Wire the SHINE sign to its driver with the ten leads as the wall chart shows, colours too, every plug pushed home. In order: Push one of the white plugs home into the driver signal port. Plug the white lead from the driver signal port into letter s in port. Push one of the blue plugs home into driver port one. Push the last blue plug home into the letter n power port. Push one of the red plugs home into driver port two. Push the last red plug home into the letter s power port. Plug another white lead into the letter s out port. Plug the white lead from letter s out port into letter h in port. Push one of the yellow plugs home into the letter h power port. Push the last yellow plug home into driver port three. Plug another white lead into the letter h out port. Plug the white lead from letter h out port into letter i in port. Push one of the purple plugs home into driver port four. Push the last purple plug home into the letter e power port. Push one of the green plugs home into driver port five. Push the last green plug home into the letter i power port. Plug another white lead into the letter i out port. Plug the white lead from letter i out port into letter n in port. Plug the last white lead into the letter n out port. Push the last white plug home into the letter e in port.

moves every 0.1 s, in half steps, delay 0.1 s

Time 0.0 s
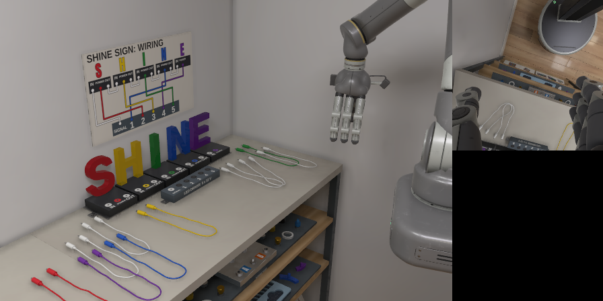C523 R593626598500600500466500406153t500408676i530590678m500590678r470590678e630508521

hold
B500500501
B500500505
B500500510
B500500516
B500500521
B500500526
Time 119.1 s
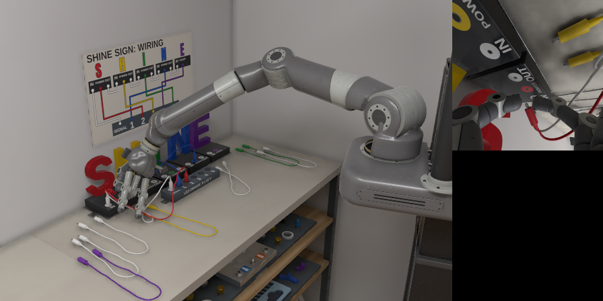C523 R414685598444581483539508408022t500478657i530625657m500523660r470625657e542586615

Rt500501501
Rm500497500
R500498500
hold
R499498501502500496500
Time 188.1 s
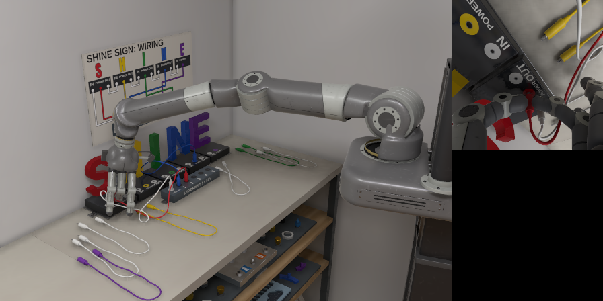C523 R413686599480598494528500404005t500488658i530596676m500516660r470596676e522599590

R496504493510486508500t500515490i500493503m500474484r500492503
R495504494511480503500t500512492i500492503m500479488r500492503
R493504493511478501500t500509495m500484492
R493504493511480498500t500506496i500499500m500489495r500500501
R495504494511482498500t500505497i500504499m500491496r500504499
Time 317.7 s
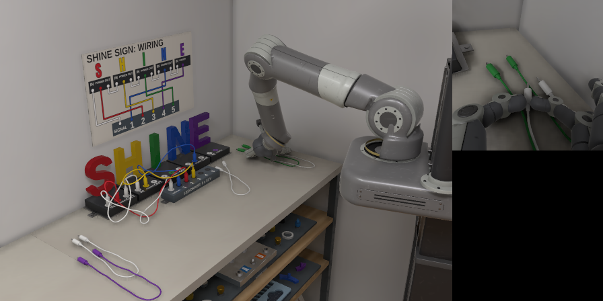C523 R535694706487556581594481529005t500486659i530606671m500515659r470611668e529574596

Ri500498501r500494504
Rt500519487i500498501m500473482r500493504
hold
Rt500520486i500498501m500472481
Ri500498501m500471480r500493504
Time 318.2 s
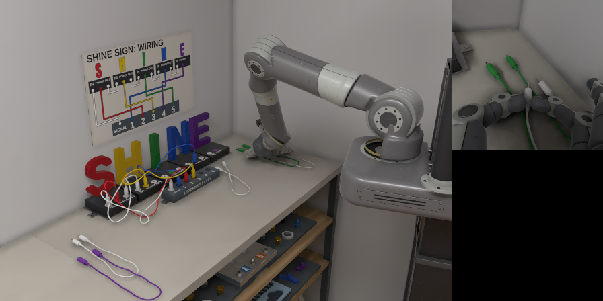C523 R536694706487556582594481529005t500486659i530603672m500514659r470609669e529574596

Rt500521485r500493504
hold
Rt500522484i500498501m500470479r500492504
hold
Rt500523483i500498502m500469478r500493504
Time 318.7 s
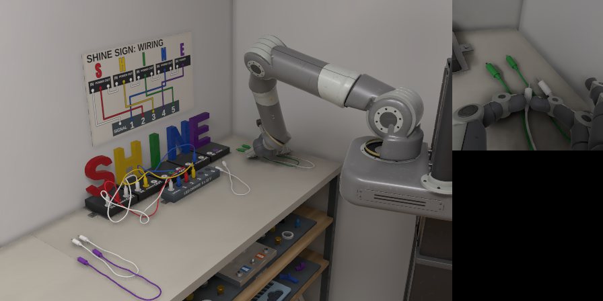C523 R536694706487556582594480529005t500486660i530601673m500514659r470607670e529574596

Rt500524482i500498501m500468477
hold
Rt500525481i500498501m500467476r500493504
hold
Rt500525480i500498501m500466475r500492504
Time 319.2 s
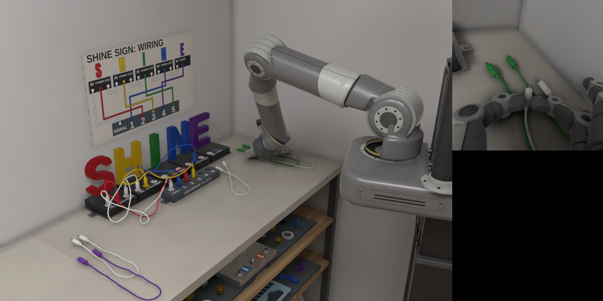C523 R536694706487556582594480529004t500486660i530599674m500513659r470606670e529574596

hold
Rt500526479i500509495m500465474r500507495
Ri500521487r500519486
Ri500522486r500521484
Ri500518487r500516487
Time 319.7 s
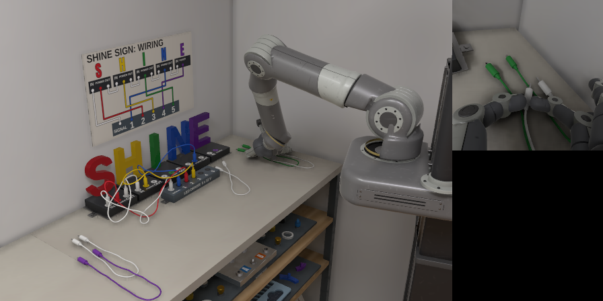C523 R536694706487556581594481529004t500486660i530615665m500513659r470621660e529574596

Ri500512490r500509492
Ri500507494r500502499
Rr500499501
Rr500497503
hold
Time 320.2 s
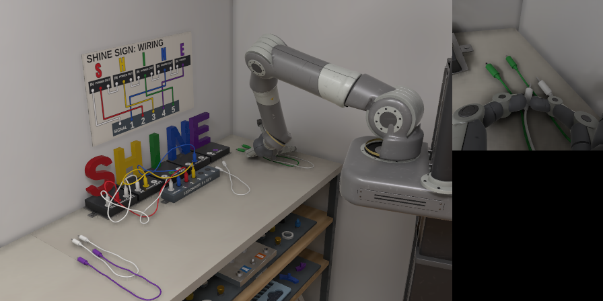C523 R536694706486556581594482529004t500486660i530626655m500513659r470626655e530573597

hold
R500492500
R499476499
R499456501
R500444500
R501446499
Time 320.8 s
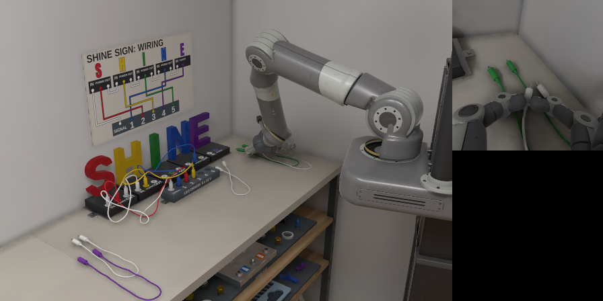C523 R535688706486556581594482529004t500486661i530626655m500513659r470626655e532566595

R500458500
R500478500
hold
hold
R494470497e499480484
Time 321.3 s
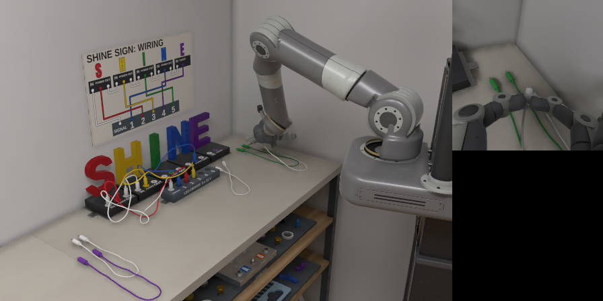C523 R536680706486557581594482529004t500486661i530626655m500513659r470626655e533560594

R488440492499502501500e507452472
R474430483487512504500e519428464
R461432476474522504500
R452434471467524506500
R451444467466526507500
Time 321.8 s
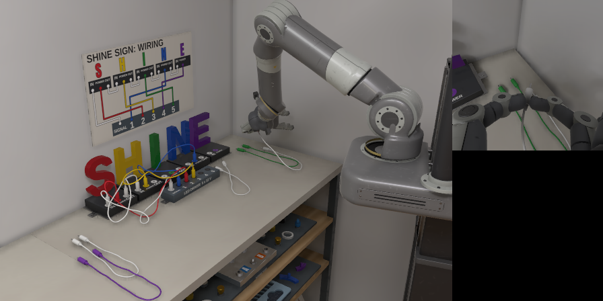C523 R529665702493566575597488520004t500486661i530626655m500513659r470626655e537543583

R449452468464528508500
R445458466463528510500
R439462463460528509500e511486501
R435464459457532512500e523488525
R435464459455534514500e520500533
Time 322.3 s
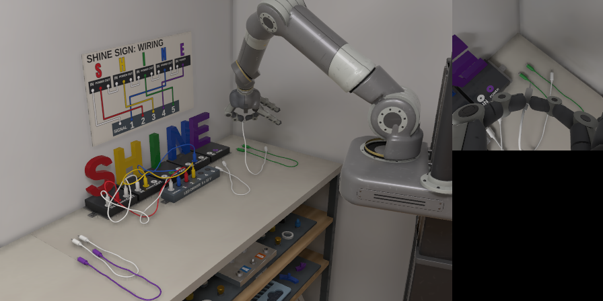C523 R514653691502588548600499496004t500486661i530626655m500513659r470626655e539538580

R427468453454534515500e510514537
R418470445452536519500
R411474441451540523500
R407482436451542526500
R402488435455544528500
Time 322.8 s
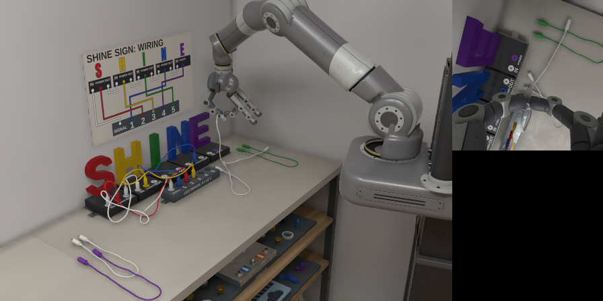C523 R493645675496600507591507459004t500486661i530626655m500513659r470626656e540544589

R401494430459542529500
R401500428465542532500
R403508426472542534500
R403518426479540533500
R404528425484538533500
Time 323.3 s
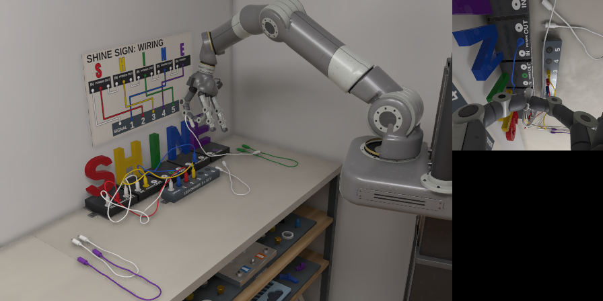C523 R465645655466592483565511425004t500486661i530626655m500513659r470626656e539545588

R408542429491534532500
R414554432497532530500
R423576440499522520500
R437594452500510508500
R457594471501504504500
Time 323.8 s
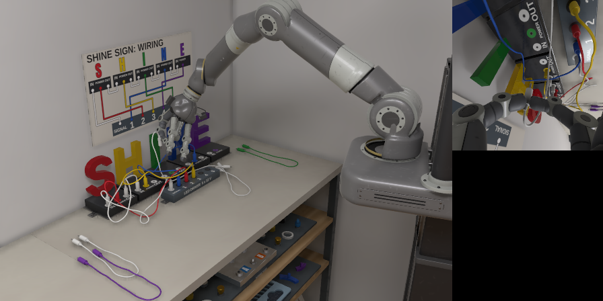C523 R442659637442581490540518410004t500486661i530626655m500513659r470626656e533549582

R479576486
R499554490
R508542488
R508530485
R508518488
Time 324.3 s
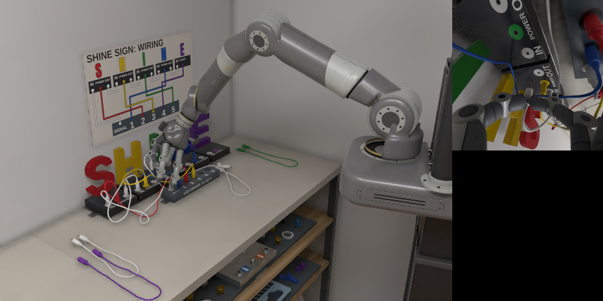C523 R438676633441580491539519410004t500486661i530626655m500513659r470626656e530556584

R506508492
hold
hold
R499500501499502499500
R500500500499508499500
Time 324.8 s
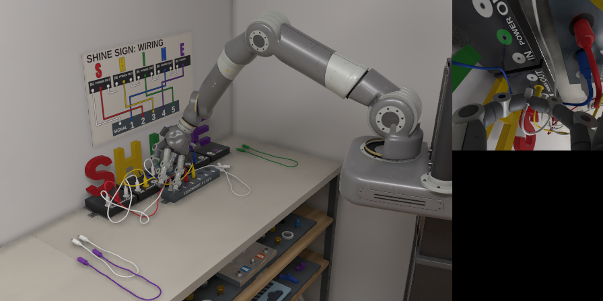C523 R439678631441580491539519410004t500486661i530626655m500513659r470626656e530555584

R500500497500514500500
R500500497500518500500
R500502497500518500500
R499502499500518500500
R501500499500518500500
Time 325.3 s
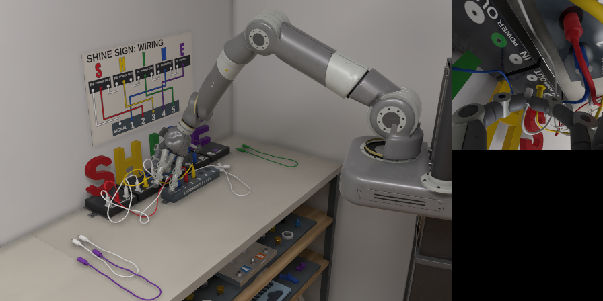C523 R439678631440580499525518405004t500486661i530626655m500513659r470626656e529553580

R501500499500518500500
R500500497499518499500
R499502499500520497500
R499502499501518499500
R500504497500510500500
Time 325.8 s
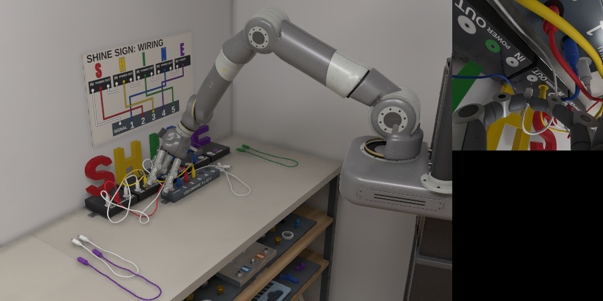C523 R439678631442581509508517402004t500486661i530626655m500513659r470626656e528551576

R500508500
R501510501
R500510500
R500510500
R500510500
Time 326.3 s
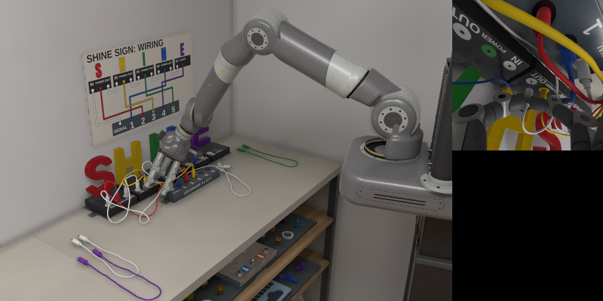C523 R439681631442581511506517402004t500486661i530626655m500513659r470626656e527553576

R501512501
R500512500
R500512500
R500516500
R500518500
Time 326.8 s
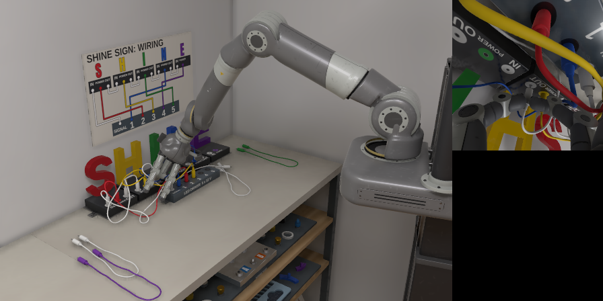C523 R439683631442581511505517402004t500486661i530626655m500513659r470626656e527554577

R501518499
hold
hold
R501514499
R501512499
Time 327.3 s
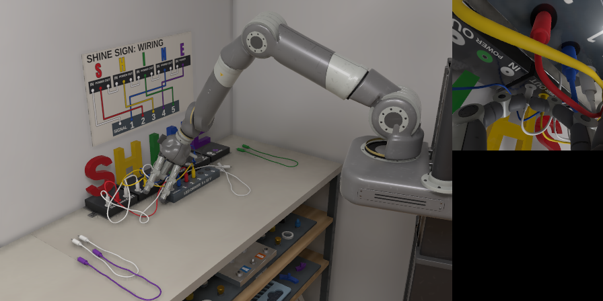C523 R439683631441580511505517402004t500486661i530626655m500512658r470626656e527555577

hold
hold
R501508499t500493496i500498502m500505501r500499501
R501506499t500491496m500509502
R500504500t500490496m500511503
R497496500t500493499m500508502
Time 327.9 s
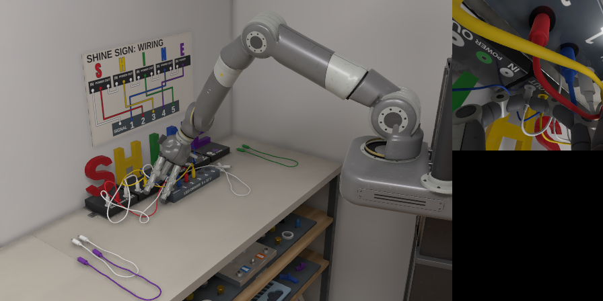C523 R439684631442581511505517402013t500481657i530625657m500516659r470625656e526555577

Rt500499501m500504501
R499496499
R497496500498498491500
R496494501496496484500m500499500e482514471
R496494501494496481500t500501500m500498499e471526453
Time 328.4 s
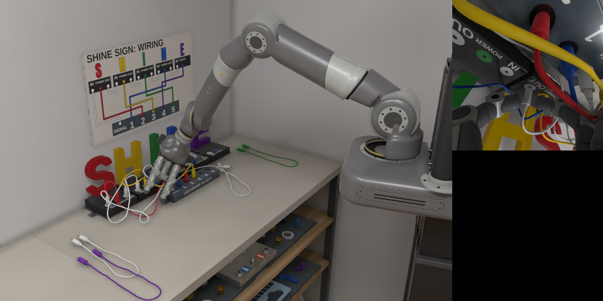C523 R439683631445583509507516402021t500478658i530625657m500522661r470625656e525556574

R496494498492496480500m500497499e468534450
R499494501495496480500e468540453
R500494503495496480500e464556446
R497494503495496480500e460578442
R494492500495496480500e463592450
